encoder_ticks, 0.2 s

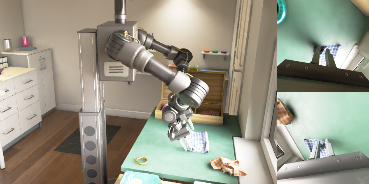R joints 65 20 -123 111 -58 -66 97, 412 -178 24, 50 -4 -86, -85 15 -50, 18. L joints 69 9 -125 99 -39 -54 67, 458 51 24, 48 -14 -86, 85 -15 50, 18. Torso joints 802. Base. Camera 209 -1473 742, -4 95 -31, 100 4 1
2788,2281,643,3309,1389,1293,3148,18,2834,2147,624,3175,1600,1433,2815,18,802,0,0,2048

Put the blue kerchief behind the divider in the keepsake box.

2783,2280,662,3322,1337,1287,3187,18,2837,2150,633,3191,1578,1425,2830,18,802,0,0,2048
